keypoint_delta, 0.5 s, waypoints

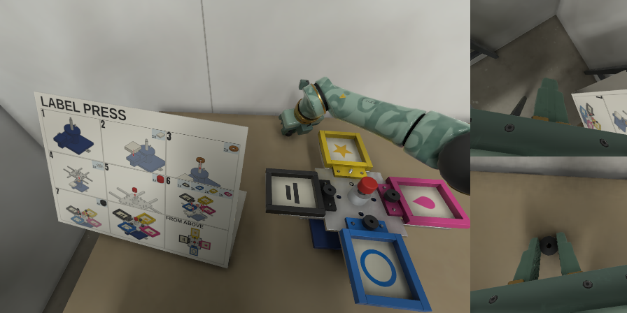R 177 471 522, -11 89 44, 97 0 25, 24. L -503 305 168, -28 90 32, 75 -1 66, 0. Base. Head 4 49. Camera 492, 0 76 65, 100 0 0

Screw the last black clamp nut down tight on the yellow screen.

R501489495523498508477498496 L500500500504500503497500497
